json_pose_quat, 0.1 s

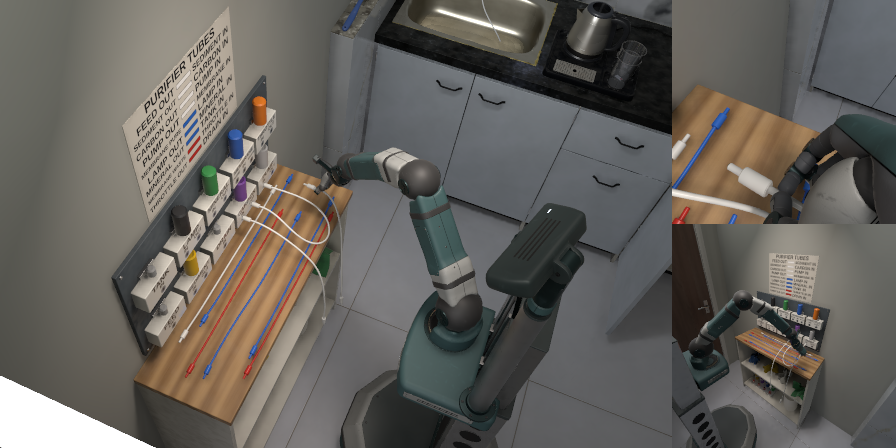R 583 -334 918, 45 36 -82, 0 -92 -40, 0, tips 19 42 106, 19 56 107, 6 45 63. Base. Camera 115 889 2517, 18 -57 -80, -92 -38 6
{"arm": {"position": [0.583, -0.334, 0.918], "rotation": [0.200, -0.952, 0.047, -0.229], "gripper": 0.000, "thumb": [0.019, 0.042, 0.106], "index": [0.019, 0.056, 0.107], "middle": [0.006, 0.045, 0.063]}, "base": [0.000, 0.000, 0.000]}

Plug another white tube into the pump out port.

{"arm": {"position": [0.633, -0.351, 0.900], "rotation": [0.200, -0.952, 0.033, -0.230], "thumb": [0.020, 0.058, 0.095], "index": [0.022, 0.042, 0.098]}}
